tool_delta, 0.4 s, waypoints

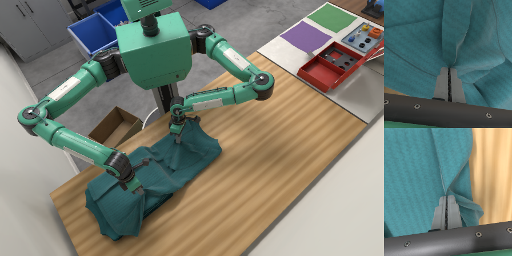R -288 968 269, 20 95 -24, 61 -31 -73, 1. L -137 1020 540, -9 94 -33, -24 -34 -91, 2. Base. Camera 1900, -6 86 51, 100 7 0

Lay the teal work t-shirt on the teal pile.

R501498503499500500499 L500500501500500500498 B500500500
